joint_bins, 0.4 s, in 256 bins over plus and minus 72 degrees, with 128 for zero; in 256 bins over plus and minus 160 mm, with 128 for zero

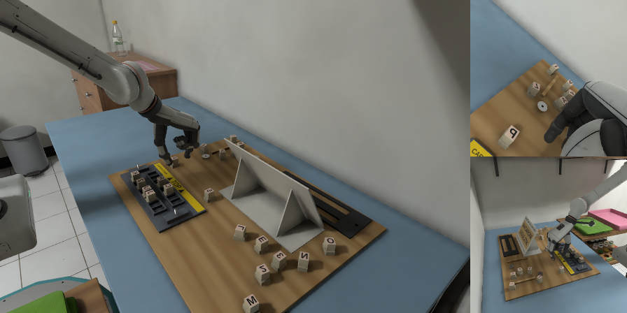R joints 17 6 122 33 27 -65, 595 -83 77, -1 0 -100, 99 15 -1, 26, tips 21 33 176, 21 100 178, 9 61 105, -14 57 94, -31 55 85. Torso joints 424. Base. Camera 295 -806 511, 51 71 -49, 81 -58 0

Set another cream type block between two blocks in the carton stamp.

117 150 99 118 139 127 47 128 128 128 128 128 128 128 128 128 128 128 128 128 128 128 128 128 128 128
